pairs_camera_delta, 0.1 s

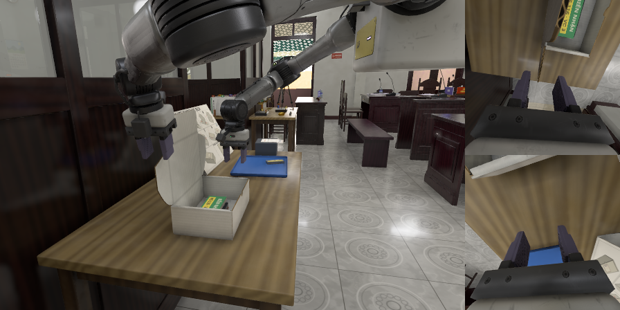R 10 12 1029, 3 97 26, -96 -5 28, 50. L -170 -9 649, 8 87 49, 97 4 -23, 40. Base. Camera 1172, -3 -97 -26

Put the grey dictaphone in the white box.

R: position x=+28 y=-12 z=+54 rotation rx=+0.3 ry=+10.1 rz=+2.7 | L: position x=+0 y=+0 z=+0
